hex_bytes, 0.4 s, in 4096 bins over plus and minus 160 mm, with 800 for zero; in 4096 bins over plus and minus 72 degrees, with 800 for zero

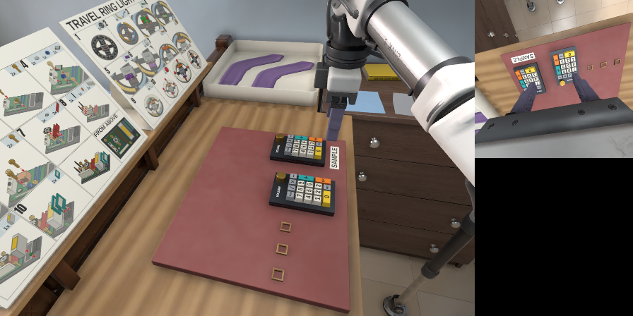R 168 317 445, 0 100 -1, -26 -1 -97, 70. Camera 1387, -4 67 74, 100 6 0

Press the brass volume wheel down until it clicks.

done
